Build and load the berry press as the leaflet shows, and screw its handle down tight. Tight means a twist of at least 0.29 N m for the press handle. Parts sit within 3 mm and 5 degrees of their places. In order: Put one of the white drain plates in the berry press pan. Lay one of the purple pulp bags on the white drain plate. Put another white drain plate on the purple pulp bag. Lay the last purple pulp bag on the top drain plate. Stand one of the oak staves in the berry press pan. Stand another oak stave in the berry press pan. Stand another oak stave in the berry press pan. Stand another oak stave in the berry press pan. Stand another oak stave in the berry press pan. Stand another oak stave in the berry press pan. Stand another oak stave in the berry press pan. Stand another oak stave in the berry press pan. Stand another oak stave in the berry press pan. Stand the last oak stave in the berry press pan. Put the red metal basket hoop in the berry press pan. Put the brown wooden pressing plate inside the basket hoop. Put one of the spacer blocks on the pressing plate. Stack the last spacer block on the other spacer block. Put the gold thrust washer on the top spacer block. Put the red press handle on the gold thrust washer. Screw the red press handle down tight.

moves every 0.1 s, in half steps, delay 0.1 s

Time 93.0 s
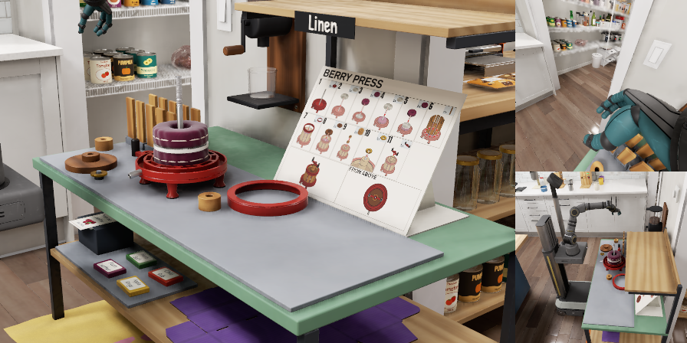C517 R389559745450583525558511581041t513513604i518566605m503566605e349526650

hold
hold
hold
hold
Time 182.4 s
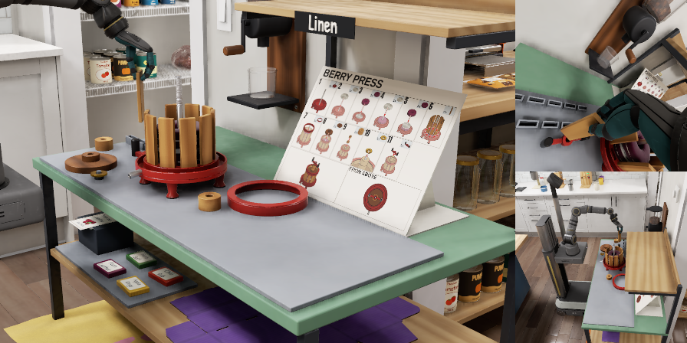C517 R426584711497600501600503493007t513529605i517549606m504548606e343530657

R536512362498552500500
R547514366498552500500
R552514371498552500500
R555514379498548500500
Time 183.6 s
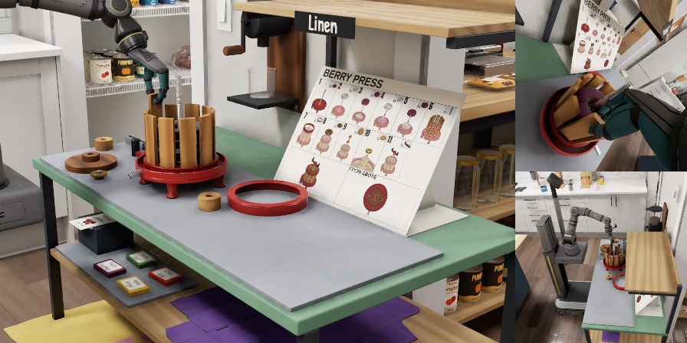C517 R441589671497600502582503442007t513529605i517549606m504548606e346529656

hold
hold
R500506498502492500500
R498510498502486502500
R497514496500484502500
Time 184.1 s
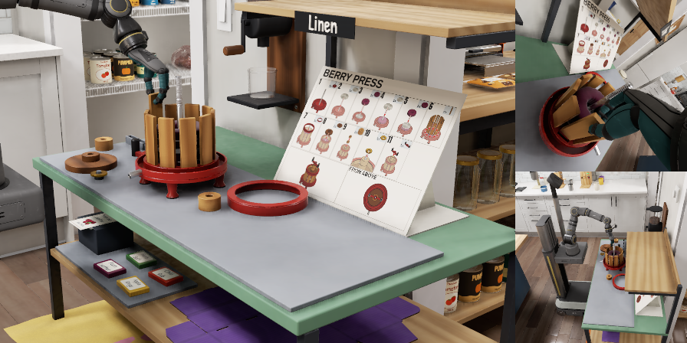C517 R441589671498600502583503444007t513529605i517549606m504548606e346528655

R499514496
R502514498500496500500
R502514500
R502514502
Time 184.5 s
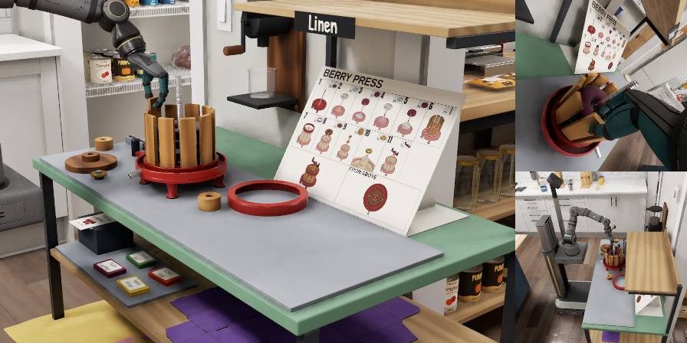C517 R440592671497600502586504449007t513529605i517549606m504548606e346528654

R502516502
R502518502
R504516501
R504510499
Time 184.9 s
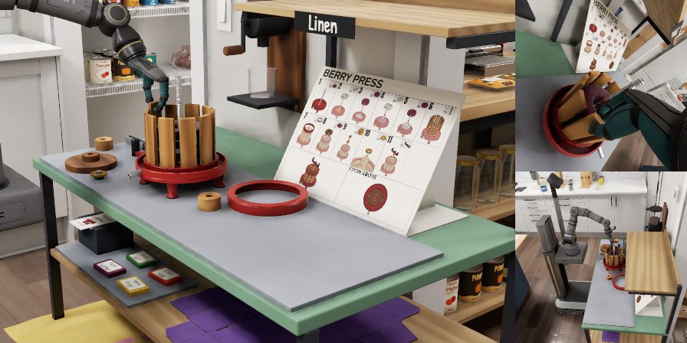C517 R440594671497600502586504449007t513529605i517549606m504548606e346529655

hold
hold
hold
R502504500t499504499i500498499m500498499
R502506500t500501500i500499500m500499500
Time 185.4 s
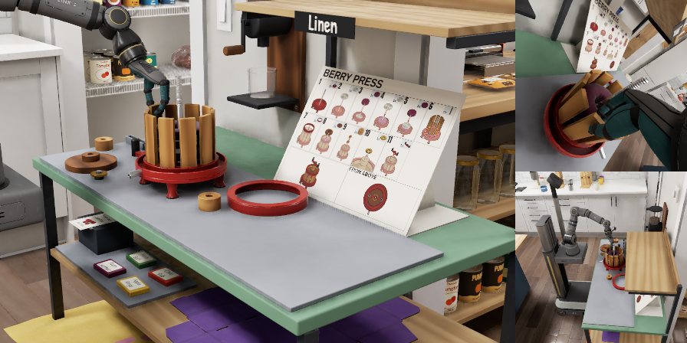C517 R441595671497600502586504449007t513529605i517549606m504548606e346529656

R502508500t500499500i500501500m500501500
R500502500t500499500i500501500m500502500
R500480498t500498500i500502500m500502500
R499452494t500498500i500503500m500503500
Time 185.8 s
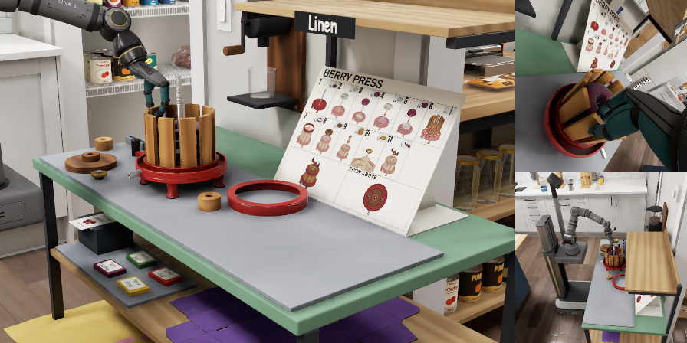C517 R441596671497600502586504449009t513527605i518550606m504549606e346529656

R495428474t500495500i500506500m500506500
R492418451t500492499i500509500m500509499
R495420425t500494499i500506500
R505428411t500497499
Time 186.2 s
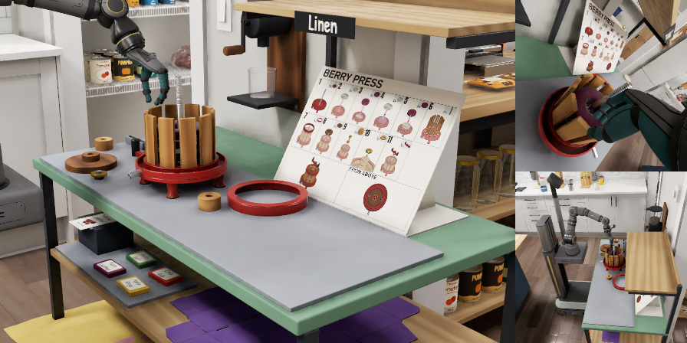C517 R440585667497600502586503449023t513522605i518557606m503556606e344525648

R513446420m500501500
R516464438
R511482465
hold
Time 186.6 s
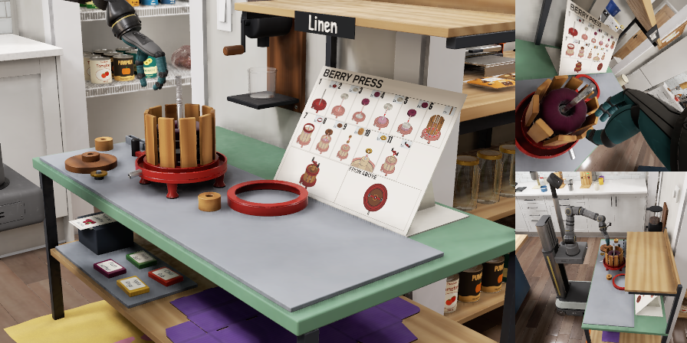C517 R441576654497600502586504449026t513520604i518558606m503559605e343524644

R503498495
hold
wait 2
B500496500
B500486500
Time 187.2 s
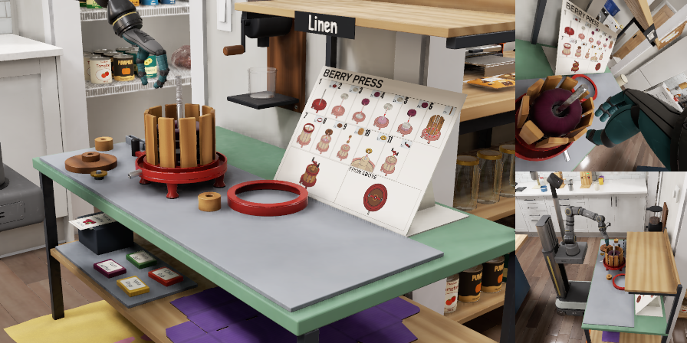C517 R442576653497600502586504449026t513520604i518558606m503559605e343524644

B499470500
B499455499
B499445499
B499439499
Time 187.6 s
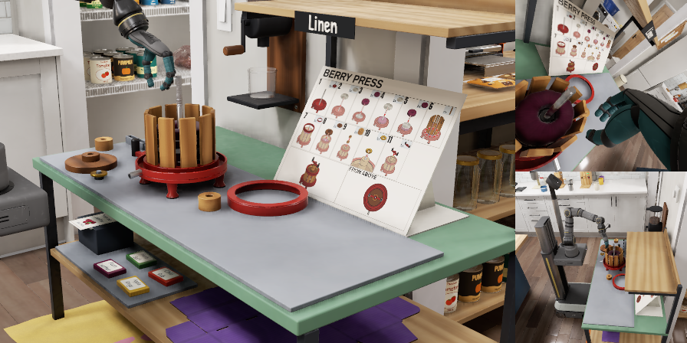C517 R449576642497600502586504448026t513520604i518558606m503559605e353524631

B499439499
B499443499
B499453499
B500466499
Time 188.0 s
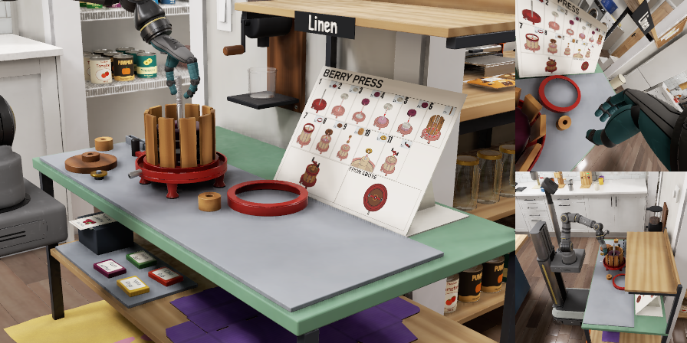C517 R463576623497600502585504448026t513520604i518558606m503559605e366524613

B500483499
hold
hold
hold
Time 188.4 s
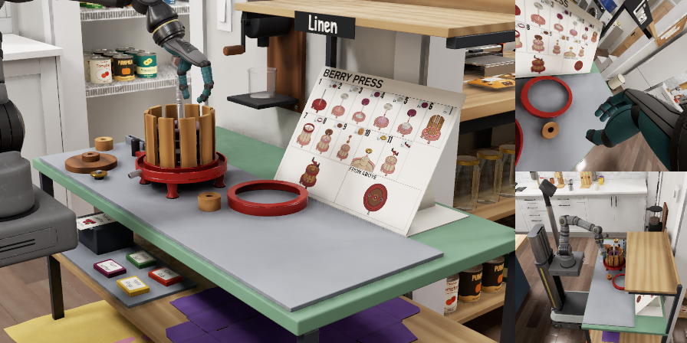C517 R467576618497600502585504448026t513520604i518558606m503559605e369524609

hold
R518516496502506502500t500498500i500502500m500501500
R534534495505512503500t500497500i500503500m500503500
R554554493507518505500e569502507
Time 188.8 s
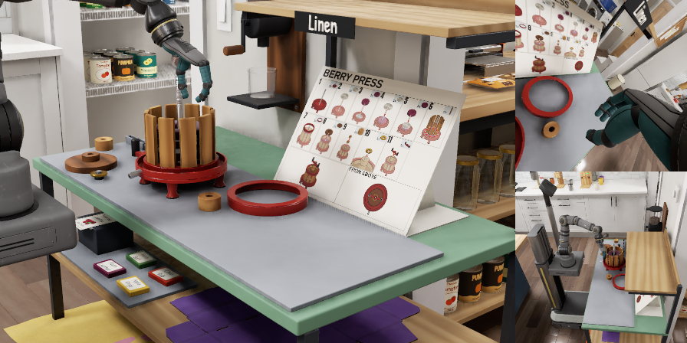C517 R468577618497600502585504447027t513519604i518559606m503559605e371523609

R564564493507522507500e576514532
R574574491507526507500
R584588491510530508500
R593600488512534510500
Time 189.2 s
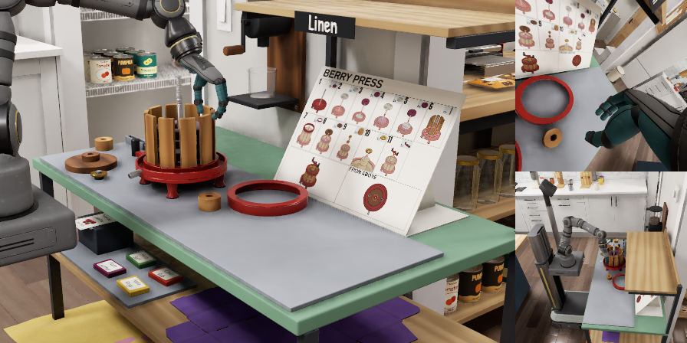C517 R478587617494600507577509437031t513517604i518561606m503562605e385527617

R599606484515538511500
R600608480516542511500
R600608480516544511500
R596608481515542511500
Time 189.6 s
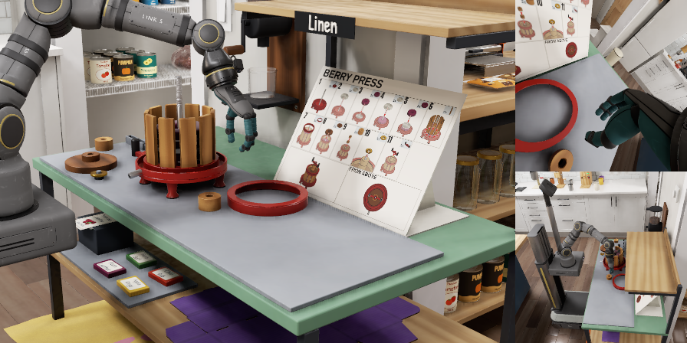C517 R494604615489598516560519423032t513517604i518561606m503562605e406541625

R591602484514538509500
R578590484512532508500
R561570488511526506500
R541548492507518505500
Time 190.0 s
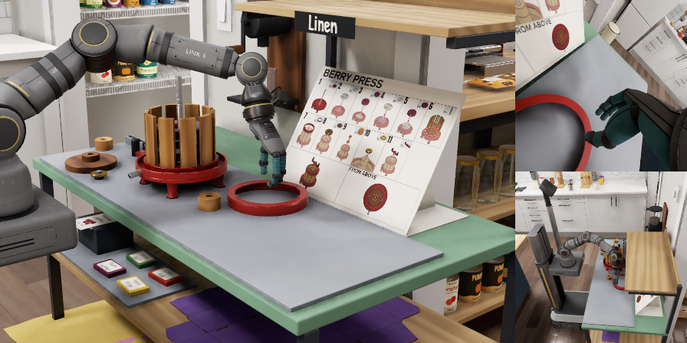C517 R508620612488596526541529413032t513517604i518561606m503562605e424558621

R522526498
hold
hold
R500500500
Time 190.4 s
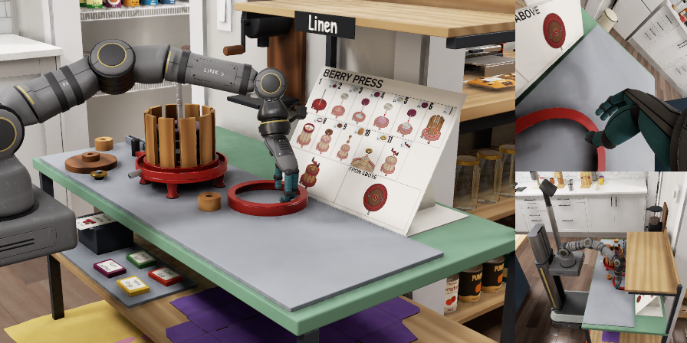C517 R512625612488595529535531412032t513517604i518561606m503562605e428562618

hold
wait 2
R500520502
R501540504
R501552504
